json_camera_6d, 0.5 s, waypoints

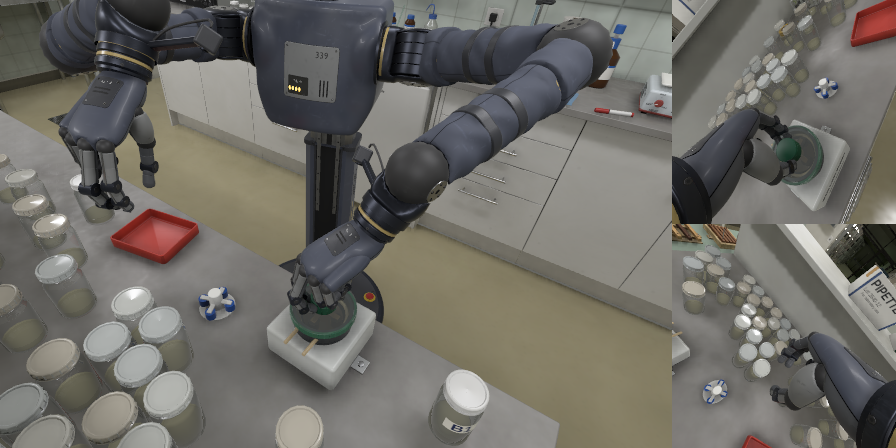R -258 -44 482, -5 77 63, -27 60 -76, 37, tips 15 21 124, 23 73 125, 6 73 125, -10 40 66, -22 39 60. L -17 105 541, -5 77 63, 92 -22 33, 30, tips 14 -24 124, 25 -69 125, 6 -69 125, -10 -42 57, -22 -42 51. Base. Camera 535, 5 -77 -63
{"right": {"position": [-0.258, -0.044, 0.482], "rotation": [0.962, 0.210, -0.177, -0.269, 0.597, -0.756], "gripper": 0.037, "thumb": [0.015, 0.021, 0.124], "index": [0.023, 0.073, 0.125], "middle": [0.006, 0.073, 0.125], "ring": [-0.010, 0.040, 0.066], "little": [-0.022, 0.039, 0.060]}, "left": {"position": [-0.017, 0.105, 0.541], "rotation": [-0.394, -0.596, 0.699, 0.918, -0.216, 0.333], "gripper": 0.030, "thumb": [0.014, -0.024, 0.124], "index": [0.025, -0.069, 0.125], "middle": [0.006, -0.069, 0.125], "ring": [-0.010, -0.042, 0.057], "little": [-0.022, -0.042, 0.051]}, "base": [0.000, 0.000, 0.000]}

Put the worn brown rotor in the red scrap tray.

{"right": {"position": [-0.258, -0.044, 0.482], "rotation": [0.962, 0.209, -0.177, -0.269, 0.597, -0.756], "gripper": 0.037, "thumb": [0.015, 0.021, 0.124], "index": [0.023, 0.073, 0.125], "middle": [0.006, 0.074, 0.125], "ring": [-0.010, 0.040, 0.065], "little": [-0.021, 0.039, 0.060]}, "left": {"position": [-0.017, 0.105, 0.542], "rotation": [-0.815, -0.399, 0.421, 0.578, -0.497, 0.647], "gripper": 0.015, "thumb": [0.021, -0.067, 0.104], "index": [0.021, -0.046, 0.117], "middle": [0.005, -0.046, 0.115], "ring": [-0.010, -0.043, 0.056], "little": [-0.021, -0.041, 0.052]}, "base": [0.000, 0.000, 0.000]}
